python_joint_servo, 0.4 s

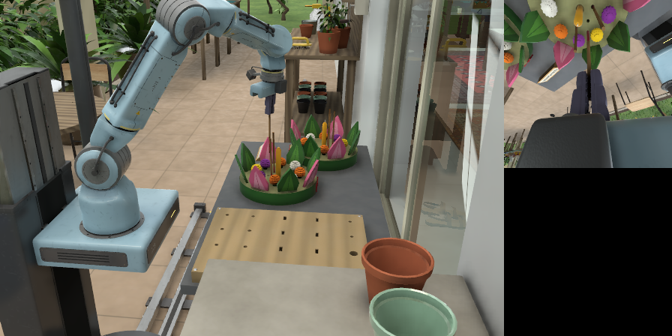R joints -5 29 46 93 -41 80 62, 451 305 224, -6 3 -100, -50 -87 0, 4. Torso joints 484. Base. Camera 576 -1049 629, -12 91 -40, 99 13 -1
arm.servo_j([-0.089, 0.506, 0.805, 1.628, -0.720, 1.401, 1.079])
arm.gripper.move(0.004)
torso.move(0.484)
base.move(0.000, 0.000, 0.000)

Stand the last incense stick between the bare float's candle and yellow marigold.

arm.servo_j([-0.091, 0.573, 0.802, 1.730, -0.735, 1.228, 1.201])
arm.gripper.move(0.001)
